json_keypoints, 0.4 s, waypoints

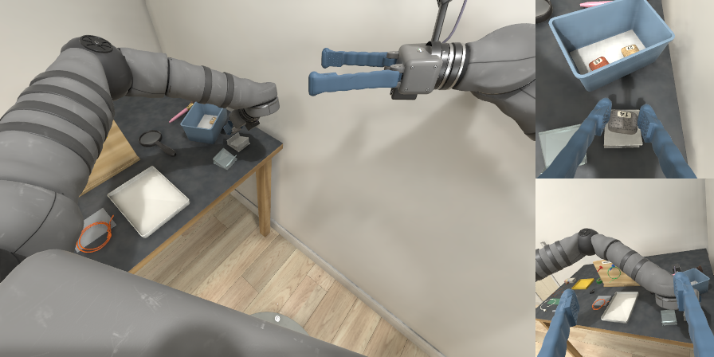R 492 43 416, 0 99 -17, 99 -2 -17, 124. L 667 318 84, 35 54 -77, 84 -54 1, 36. Camera 91 21 619, 58 17 -80, 29 -96 0
{"right": {"points": [492.1, -75.3, 435.5, 420.6, 44.8, 427.6, 562.6, 41.3, 403.5]}, "left": {"points": [624.1, 253.1, 175.6, 690.1, 302.3, 83.9, 643.1, 332.7, 83.5]}}

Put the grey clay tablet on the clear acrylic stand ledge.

{"right": {"points": [492.0, -75.3, 435.5, 420.6, 44.8, 427.5, 562.5, 41.3, 403.5]}, "left": {"points": [593.4, 271.2, 195.7, 670.5, 297.2, 103.9, 639.8, 337.8, 103.7]}}
